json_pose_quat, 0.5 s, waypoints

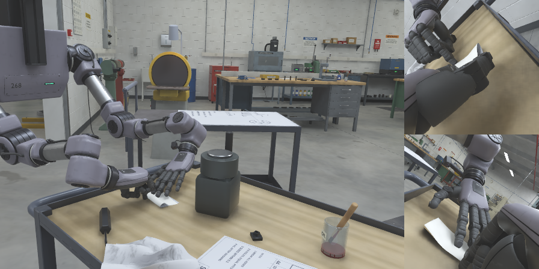R 623 15 852, 12 47 -87, 22 85 49, 0, tips 21 44 80, 20 46 124, 5 43 75, -11 40 66, -27 38 60. L 625 155 817, 15 -9 -98, -8 99 -10, 51, tips 81 -83 68, 30 -144 95, 5 -155 100, -20 -145 97, -44 -122 85. Base. Camera 1282 -644 1267, -56 80 -23, 81 58 3
{"right": {"position": [0.623, 0.015, 0.852], "rotation": [0.032, 0.123, 0.960, 0.249], "gripper": 0.000, "thumb": [0.021, 0.044, 0.080], "index": [0.020, 0.046, 0.124], "middle": [0.005, 0.043, 0.075], "ring": [-0.011, 0.040, 0.066], "little": [-0.027, 0.038, 0.060]}, "left": {"position": [0.625, 0.155, 0.817], "rotation": [0.074, -0.045, 0.995, -0.049], "gripper": 0.051, "thumb": [0.081, -0.083, 0.068], "index": [0.030, -0.144, 0.095], "middle": [0.005, -0.155, 0.100], "ring": [-0.020, -0.145, 0.097], "little": [-0.044, -0.122, 0.085]}, "base": [0.000, 0.000, 0.000]}

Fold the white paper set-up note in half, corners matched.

{"right": {"position": [0.622, 0.016, 0.850], "rotation": [0.031, 0.124, 0.960, 0.248], "thumb": [0.021, 0.045, 0.080], "index": [0.020, 0.050, 0.126], "little": [-0.027, 0.038, 0.059]}, "left": {"position": [0.620, 0.145, 0.813], "rotation": [0.071, -0.046, 0.996, -0.041], "gripper": 0.050, "thumb": [0.080, -0.083, 0.068], "index": [0.031, -0.143, 0.097], "middle": [0.005, -0.153, 0.102], "ring": [-0.020, -0.146, 0.096], "little": [-0.045, -0.122, 0.085]}}
